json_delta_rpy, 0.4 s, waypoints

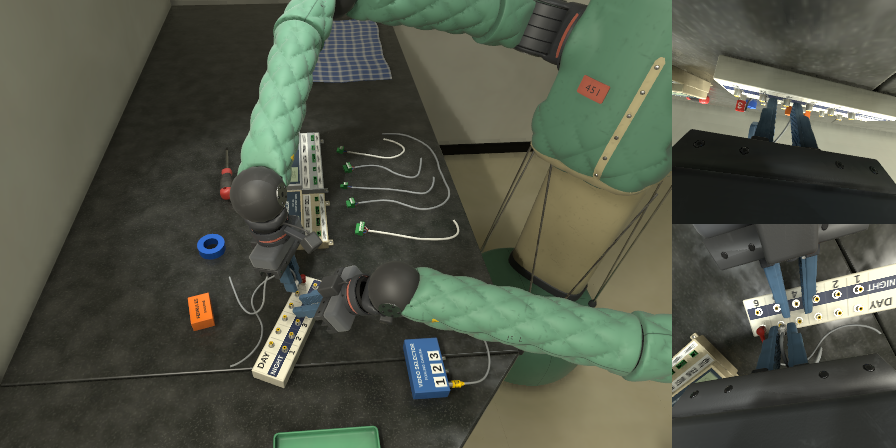R 920 -201 74, -9 20 -97, 90 44 1, 11. L 927 -165 43, 35 -71 -62, 90 44 0, 19. Camera 1230 227 765, -49 -50 -71, -72 69 1

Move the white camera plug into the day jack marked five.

{"right": {"position": {"x": -5.1, "y": -3.3, "z": -6.8}, "rotation": {"roll": -0.1, "pitch": 0.3, "yaw": 0.0}, "grip": 0.00}, "left": {"position": {"x": 0.5, "y": -0.5, "z": -18.6}, "rotation": {"roll": 1.6, "pitch": 1.0, "yaw": 0.0}}}
